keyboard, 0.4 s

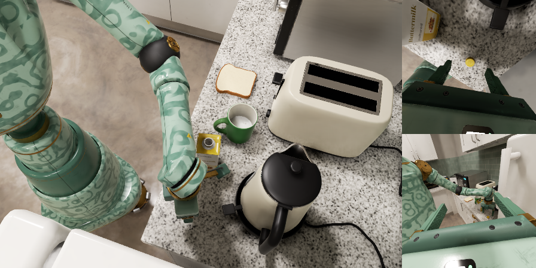R -367 400 65, 73 7 68, 68 -9 -73, 110. L -27 760 205, 0 100 1, 13 1 -99, 78. Camera 816, 1 89 45, 100 -1 0

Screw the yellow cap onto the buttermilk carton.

L> a1 f21 s3 x34
